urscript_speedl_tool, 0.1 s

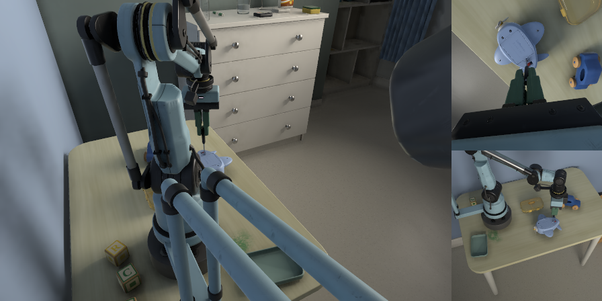R -68 386 706, 0 100 1, -100 0 -1, 9. Camera 526, -1 54 84, 100 1 0

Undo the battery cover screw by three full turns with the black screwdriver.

speedl(in_tool([-0.002, -0.005, 0.000, -0.03, 0.03, -2.05]), a=5)
rq_move(243)
